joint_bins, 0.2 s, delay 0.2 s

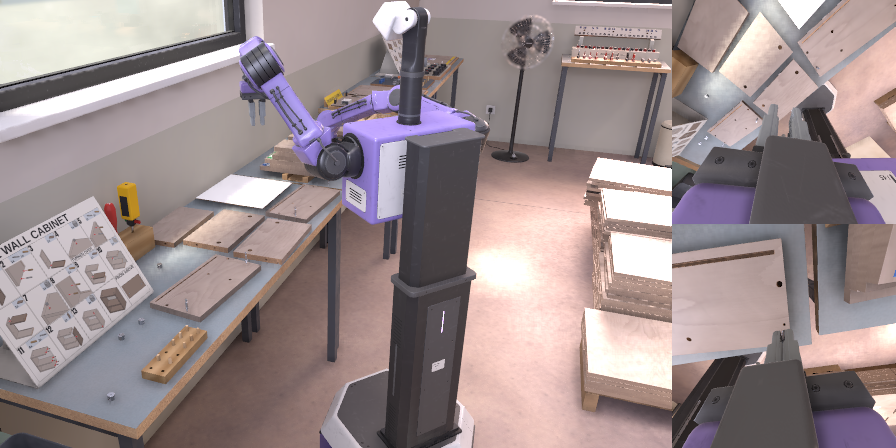R joints 106 -8 26 47 -4 -75 6, 634 -66 874, 0 0 -100, 67 -75 0, 5. L joints 170 31 19 99 -3 -99 39, 461 282 1171, 1 0 -100, -22 -98 0, 19. Torso joints 739. Base. Camera -1250 957 1663, 79 -44 -42, -48 -87 1

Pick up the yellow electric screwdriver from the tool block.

124 127 127 125 127 130 127 1 128 128 128 128 128 128 128 51 128 128 128 128
